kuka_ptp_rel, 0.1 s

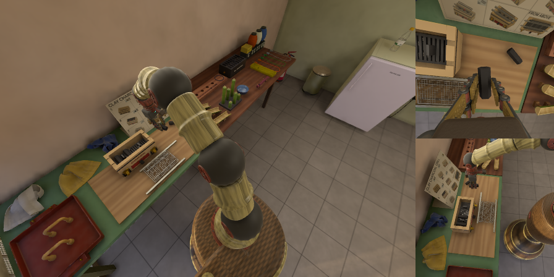R joints 3 31 27 71 -9 50 -16, 712 -67 175, 1 -13 -99, 33 -94 12, 29. Torso joints 252. Base. Camera 35 143 953, 43 -38 -82, -66 -76 0

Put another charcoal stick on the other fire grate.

PTP_REL {A1 -2.47, A2 0.40, A3 -0.06, A4 -0.52, A5 -1.27, A6 0.56, A7 4.49}
GRIP(23.3)
